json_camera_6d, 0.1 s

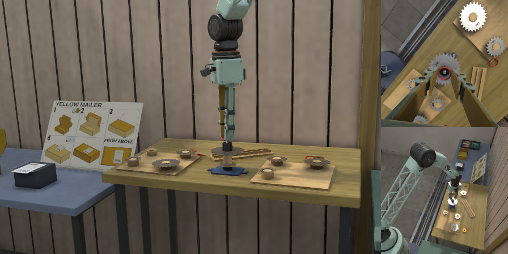R 122 14 1442, 4 98 21, -21 -20 96, 40. Base. Camera 463, -4 -98 -21
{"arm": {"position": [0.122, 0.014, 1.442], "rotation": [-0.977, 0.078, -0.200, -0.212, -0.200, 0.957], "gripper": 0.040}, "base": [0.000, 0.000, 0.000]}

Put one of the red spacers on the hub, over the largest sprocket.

{"arm": {"position": [0.122, 0.022, 1.444], "rotation": [-0.977, 0.079, -0.200, -0.212, -0.200, 0.957], "gripper": 0.030}, "base": [0.000, 0.000, 0.000]}
